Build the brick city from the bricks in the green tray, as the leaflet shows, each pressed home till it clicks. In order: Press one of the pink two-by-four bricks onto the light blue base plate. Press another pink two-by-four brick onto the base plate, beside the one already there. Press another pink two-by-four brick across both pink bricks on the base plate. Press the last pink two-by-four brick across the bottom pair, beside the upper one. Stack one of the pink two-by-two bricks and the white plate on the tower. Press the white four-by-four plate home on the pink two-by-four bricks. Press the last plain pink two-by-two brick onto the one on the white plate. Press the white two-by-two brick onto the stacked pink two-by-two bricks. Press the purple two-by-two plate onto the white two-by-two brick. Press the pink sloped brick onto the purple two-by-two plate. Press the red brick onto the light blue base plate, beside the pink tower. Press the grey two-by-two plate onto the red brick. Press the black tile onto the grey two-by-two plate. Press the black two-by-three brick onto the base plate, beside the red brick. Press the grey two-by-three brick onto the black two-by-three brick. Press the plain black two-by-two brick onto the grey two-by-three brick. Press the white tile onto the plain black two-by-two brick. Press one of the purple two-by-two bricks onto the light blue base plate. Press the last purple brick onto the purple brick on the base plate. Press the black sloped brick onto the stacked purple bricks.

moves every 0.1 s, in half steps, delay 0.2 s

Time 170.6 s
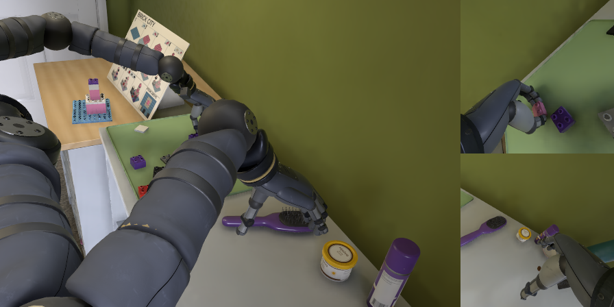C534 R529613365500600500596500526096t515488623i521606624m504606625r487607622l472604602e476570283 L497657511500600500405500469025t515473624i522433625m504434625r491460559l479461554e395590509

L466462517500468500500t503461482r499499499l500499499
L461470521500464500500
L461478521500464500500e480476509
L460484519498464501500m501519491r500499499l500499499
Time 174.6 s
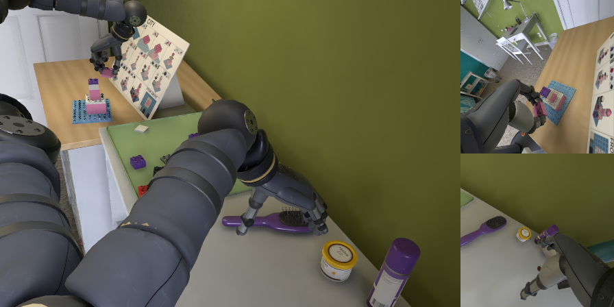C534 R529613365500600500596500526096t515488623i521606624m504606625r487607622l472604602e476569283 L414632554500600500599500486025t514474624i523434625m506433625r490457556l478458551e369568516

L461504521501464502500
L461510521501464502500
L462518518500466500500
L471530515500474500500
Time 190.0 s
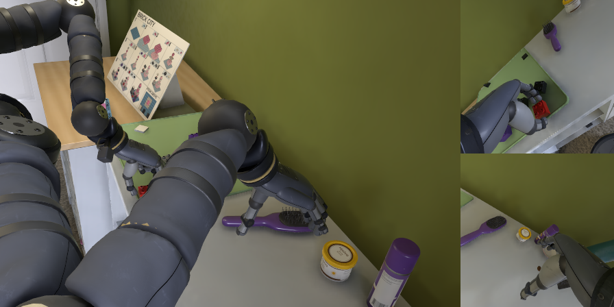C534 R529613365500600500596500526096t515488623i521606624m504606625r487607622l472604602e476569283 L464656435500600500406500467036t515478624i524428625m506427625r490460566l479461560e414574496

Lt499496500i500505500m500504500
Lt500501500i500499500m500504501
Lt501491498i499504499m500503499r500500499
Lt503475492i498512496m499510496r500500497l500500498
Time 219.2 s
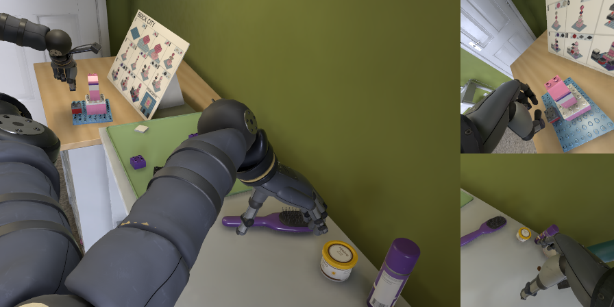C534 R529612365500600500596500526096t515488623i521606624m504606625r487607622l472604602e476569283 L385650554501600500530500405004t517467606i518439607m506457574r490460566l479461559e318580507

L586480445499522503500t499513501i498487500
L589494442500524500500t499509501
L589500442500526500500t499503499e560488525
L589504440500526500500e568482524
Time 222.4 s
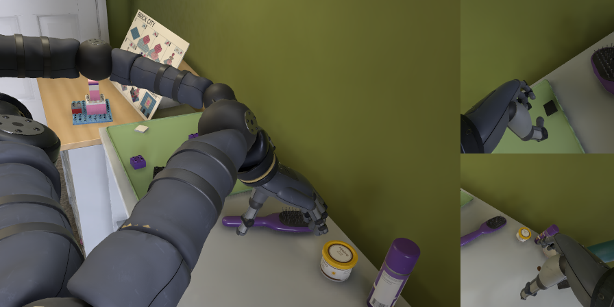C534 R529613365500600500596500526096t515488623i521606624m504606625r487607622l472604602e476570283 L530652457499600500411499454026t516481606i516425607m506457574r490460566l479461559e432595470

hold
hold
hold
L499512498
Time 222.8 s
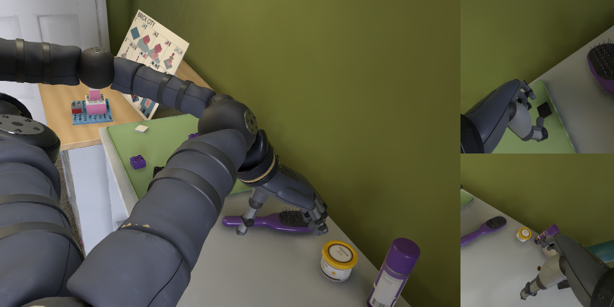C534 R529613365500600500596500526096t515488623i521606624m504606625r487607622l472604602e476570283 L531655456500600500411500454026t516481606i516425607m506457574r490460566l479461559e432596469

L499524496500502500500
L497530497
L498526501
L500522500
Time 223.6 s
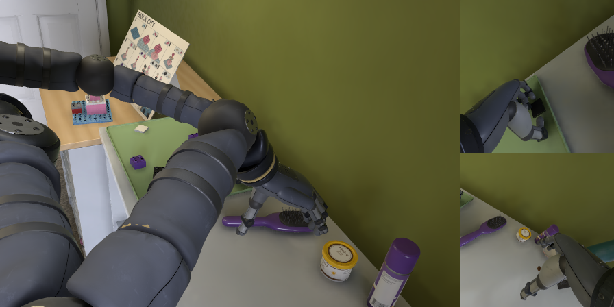C534 R529613365500600500596500526096t515488623i521606624m504606625r487607622l472604602e476570283 L531663456500600500411500455026t516481606i516425607m506457574r490460566l479461559e432600467

Lt500496500i500504501
Lt500495500
Li500504501
Li500505500
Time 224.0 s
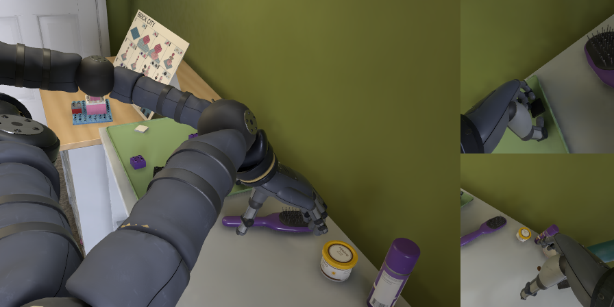C534 R529613365500600500596500526096t515488623i521606624m504606625r487607622l472604602e476570283 L531663456500600500411500455024t516480606i516426607m506457574r490460566l479461559e432600467

hold
Lt501499500i501505500
Lt501498500i501504500
Lt500501500i500500501
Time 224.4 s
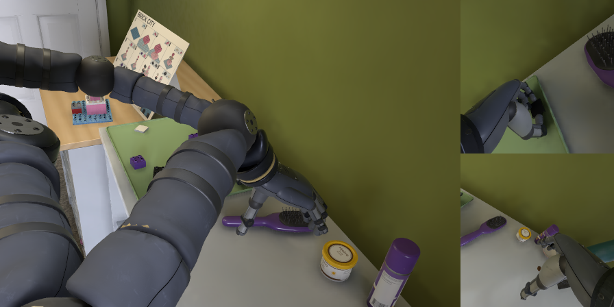C534 R529613365500600500596500526096t515488623i521606624m504606625r487607622l472604602e476570283 L531663456500600500411500455017t516476606i517431607m506457574r490460566l479461559e432601467

Lt500499499i500502499m500500498r500500499l500500499
Lt500496499i500504499m500500497r500500497l500500497
Lm500500497l501500497
L498502501t501495499i501505499m500500497r500500497
Lm500500497r500500497l501499498
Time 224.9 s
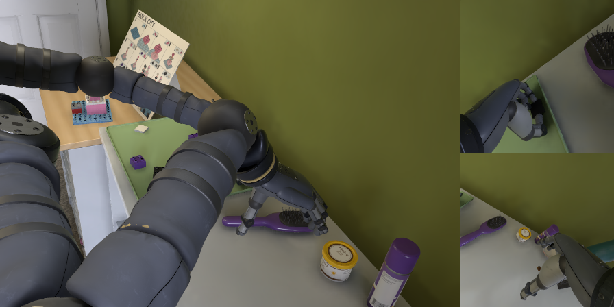C534 R529613365500600500596500526096t515488623i521606624m504606625r487607622l472604602e476570283 L531663456500600500411500455016t517476606i517433607m506457572r490460564l479461557e432601467

L500496500i501506498m500500497l500500498
L500490500m500500497r500500497l500500498
L500484500t500495498m500500497r500500497l500500498
L498482501
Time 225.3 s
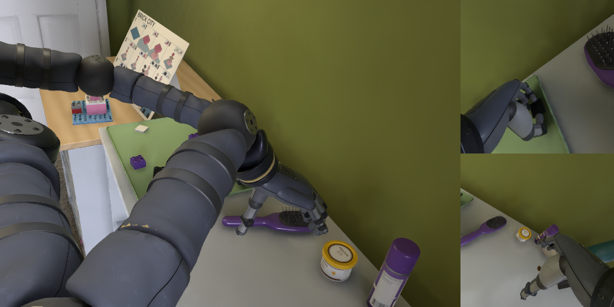C534 R529613365500600500596500526096t515488623i521606624m504606625r487607622l472604602e476570283 L531662456500600500411500455016t518475607i517433607m506457569r491460561l479460555e432600468

L500488500t499495498m500500497r499499498l500499498
L501494502
hold
Lm500499498r500499499l500499499
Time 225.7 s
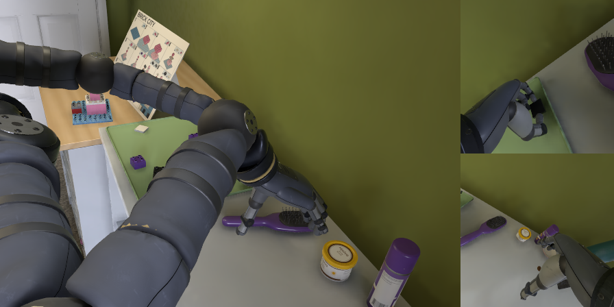C534 R529613365500600500596500526096t515488623i521606624m504606625r487607622l472604602e476570283 L531660456500600500411500455015t517475607i517433607m506456565r490459558l479460552e432599468

L498496501
L493478505500498500500
L484460510500496500500m500499499r500499499e493476528
L461452527500490500500e476468558
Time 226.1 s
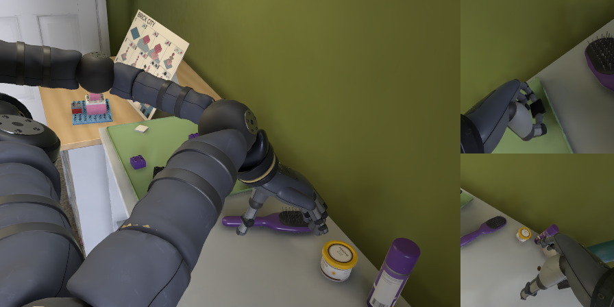C534 R529613365500600500596500526096t515488623i521606624m504606625r487607622l472604602e476570283 L530658456500600500411500454016t517475607i517433607m506456563r490458557l478458551e432598470

L433456544500482500500e459474579
L414470557498476501500e444480586
L409480561498474501500e440486580
L406490562498474501500e432492576
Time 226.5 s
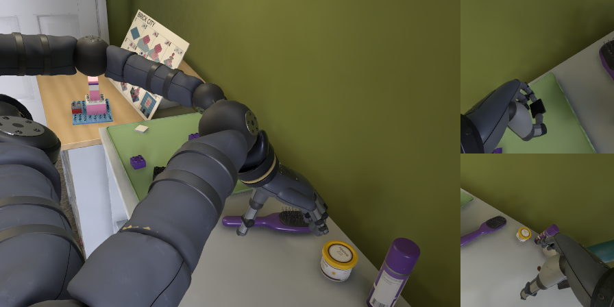C534 R529613365500600501596500526096t515488623i521606624m504606625r487607622l472604602e476570283 L518649465501600500417501444016t517475607i517433607m506455562r490458556l478458551e424592485

L406494562498474501500e431496568
L406496562498474501500e427494563
L406494562498474501500
L406494562498474501500
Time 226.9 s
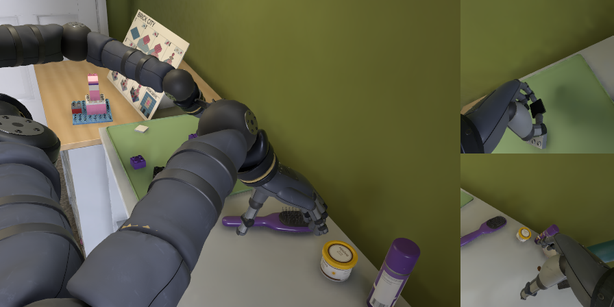C534 R529613365500600501596500526096t515488623i521606624m504606625r487607622l472604602e476570283 L498647478502600499429501429016t517475607i517433607m506455562r490458556l478458551e409591500

L406494562498474501500
L406496562498474501500e421494540
L406496562498474501500e418488537
Re497492499 L406496562500474500500
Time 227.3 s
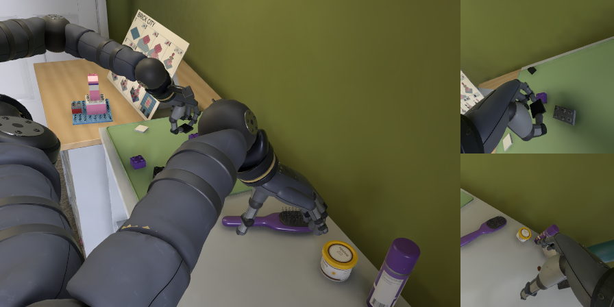C534 R529613365500600501596500526096t515488623i521606624m504606625r487607622l472604602e476570283 L481645490503600499442501418016t517475607i517433607m506455562r490458556l478458551e396591508

L406496562501474502500
L406494562498474501500
L406496562498474501500
L408494562500474500500
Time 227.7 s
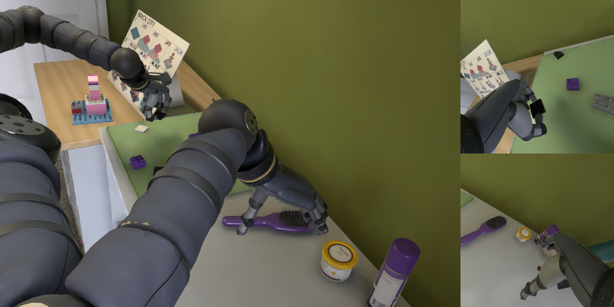C534 R529613365500600500596500526096t515488623i521606624m504606625r487607622l472604602e476569283 L461644503504600499459501409016t517475607i517433607m506455562r490458556l478458551e378589515

L408494562500474500500
L408494562500474500500e408490500
L408494562500474500500e411486494
L408494562500474500500e413488489
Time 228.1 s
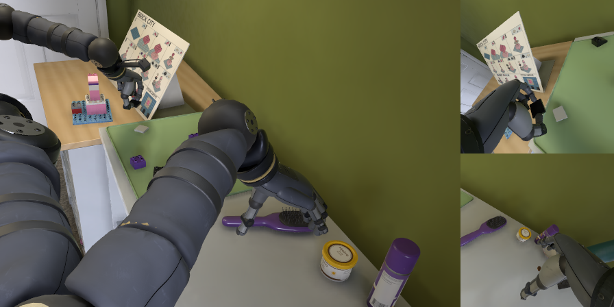C534 R529613365500600500596500526096t515488623i521606624m504606625r487607622l472604602e476569283 L440643517505600499478500402016t517475607i517433607m506455562r490458556l478458551e358589518

L408494562500474500500e413488485
L408494562500474500500
L408494562500474500500
L408494562500474500500
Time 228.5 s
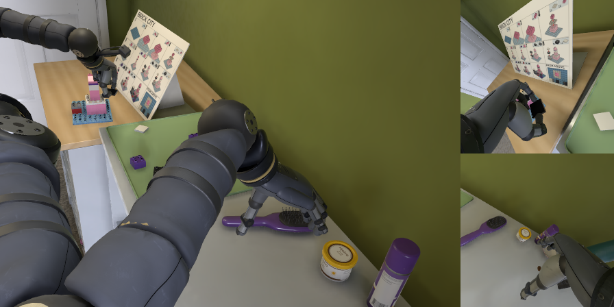C534 R529613365500600500596500526096t515488623i521606624m504606625r487607622l472604602e476569283 L420642531506600500497500400016t517475607i517433607m506455562r490458556l478458551e339586515

L408496562500476500500
L407500560502476499500
L411510558502474499500
L423536552501478497500
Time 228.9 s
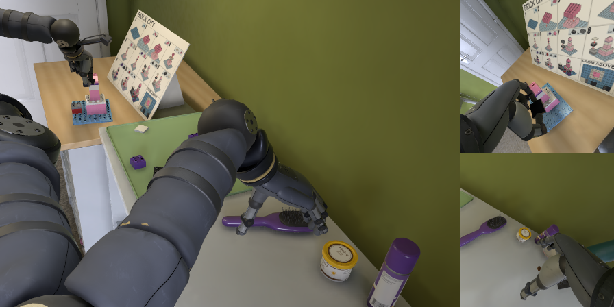C534 R529613365500600500596500526096t515488623i521606624m504606625r487607622l472604602e476569283 L400641544506600501516500401016t517475607i517433607m506455562r490458556l478458551e323585510

L440562541500482500500
L466580523
L490586508
L500576500
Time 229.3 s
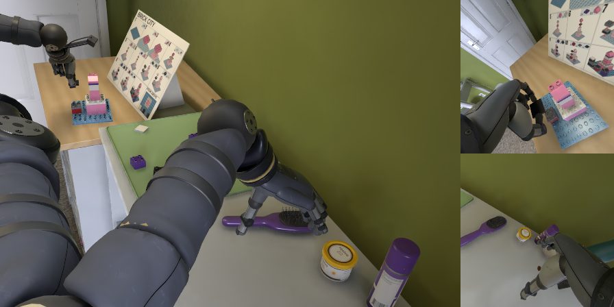C534 R529612365500600500596500526096t515488623i521606624m504606625r487607622l472604602e476569283 L385650554506600502531500405016t517475607i517433607m506455562r490458556l478458551e314585505

L501556497e516508509
L499528498
L502508499
hold
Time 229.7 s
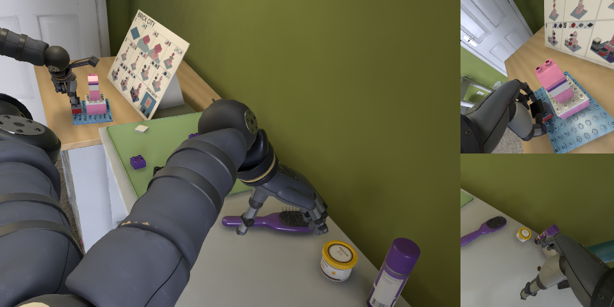C534 R529613365500600500596500526096t515488623i521606624m504606625r487607622l472604602e476569283 L385665554506600502531500405016t517475607i517433607m506455562r490458556l478458551e317588506

hold
L502504499499502498500
L502508499499506498500
L501508497
L499506498
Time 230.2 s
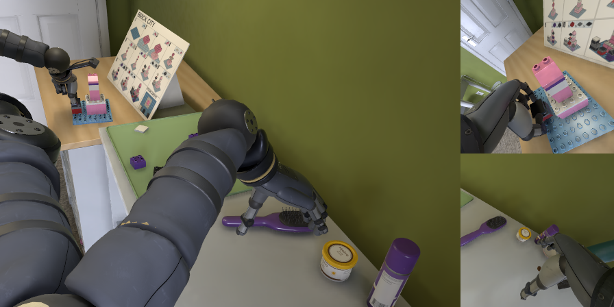C534 R529613365500600500596500526096t515488623i521606624m504606625r487607622l472604602e476569283 L385666554507600502530500404016t517475607i517433607m506455562r490458556l478458551e317588506

L501504497500498500500
L502502499500496500500
L503500501
L500500504500502500500
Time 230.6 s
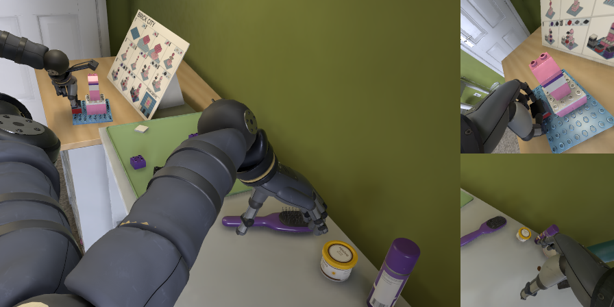C534 R529613365500600500596500526096t515488623i521606624m504606625r487607622l472604602e476569283 L385667554507600502529500404016t517475607i517433607m506455562r490458556l478458551e318588507

L497500503500506500500
L496500501500506500500
L497500497500502500500
L500500496500498500500
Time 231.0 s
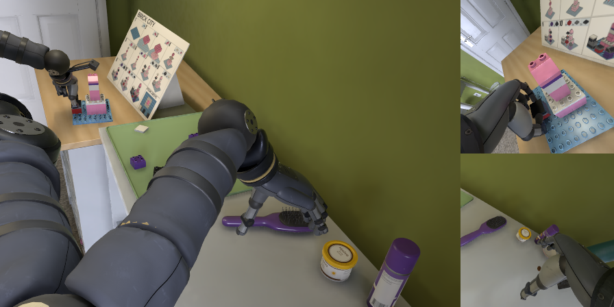C534 R529613365500600500596500526096t515488623i521606624m504606625r487607622l472604602e476569283 L385667554507600502527500404016t517475607i517433607m506455562r490458556l478458551e317588506

L503502497500494500500
L506502498500492500500
L503502501500498500500
L501502504500504500500
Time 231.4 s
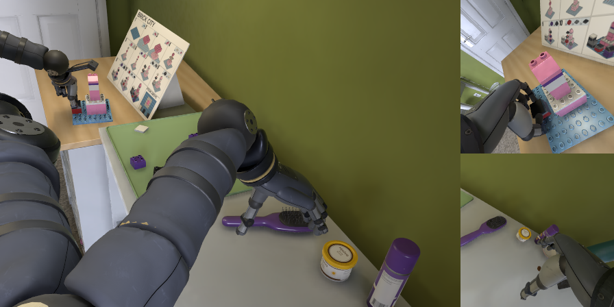C534 R529613365500600500596500526096t515488623i521606624m504606625r487607622l472604602e476569283 L385667554507600502530500405016t517475607i517433607m506455562r490458556l478458551e318588507

L498500505500506500500
L496502501500506500500t500497499i501505499
Lt499499500i500502500
Lt500501500i500499500
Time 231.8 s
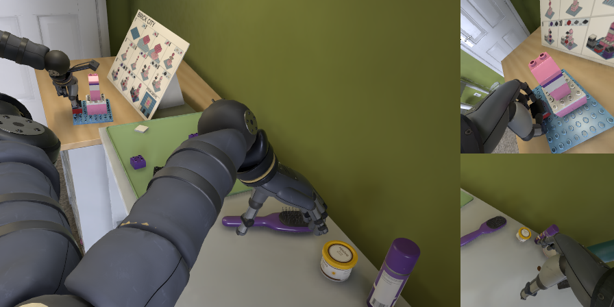C534 R529613365500600500596500526096t515488623i521606624m504606625r487607622l472604602e476569283 L385667554507600502528500404016t517475607i517433607m506455562r490458556l478458551e317588506

Lt499502500i499498500
L500500500t499504500i499496500
Lt499505500i500496500
Lt500503500m500500501
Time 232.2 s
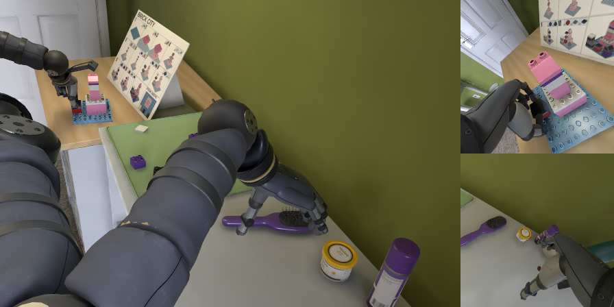C534 R529613365500600500596500526096t515488623i521606624m504606625r487607622l472604602e476569283 L385668554507600502527500404019t517476607i517431608m506455562r490458556l478458551e317588506

Lm500501505r500502503l500502504
L500498500i500499500m500501506r500502506l500501503
L501490497498494507500m500500506r500501505l501502506
L501482497497490514500t500495500i500504500m500501508r500500507l501501506
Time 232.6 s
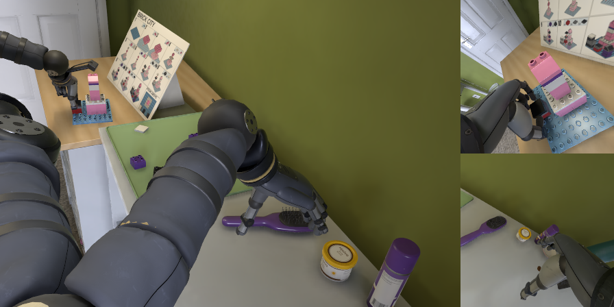C534 R529613365500600500596500526096t515488623i521606624m504606625r487607622l472604602e476569283 L385667554507600502527500404024t516480607i517427608m506455565r490459558l478460553e317588506

L502486499495492510500t501487500i501512500r500500505
L501494497
Lt500498499i500501499
L500500500t500500498i500501498m500500498r500500498l500500498
